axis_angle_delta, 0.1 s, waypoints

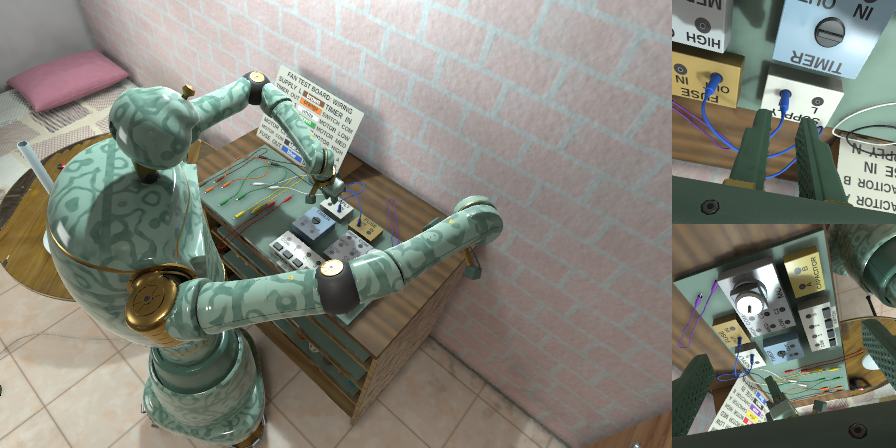R 594 -181 1178, -18 35 -92, -89 -46 1, 110. L 502 209 970, 26 18 -95, -55 83 0, 20. Base. Camera 207 -653 1948, 22 60 -77, 96 -26 7

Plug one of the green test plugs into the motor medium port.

right position: -0.1 0.0 0.0; rotation: -0.47 -0.25 0.84 0.5
left position: -7.1 4.8 0.0; rotation: -0.57 0.82 -0.01 15.5
base: 0.0 0.0 0.0
